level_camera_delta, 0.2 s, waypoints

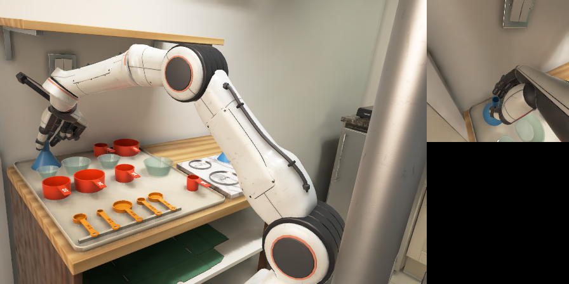R -499 360 998, -49 87 8, 9 -4 100, 33, tips 21 39 176, 33 94 178, 9 94 178, -14 57 93, -31 56 84. Base. Camera 1328, 3 30 95, 100 -9 0

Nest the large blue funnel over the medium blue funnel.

R500500500500500500490t500505500i500495500m500495500r500500500l500499499
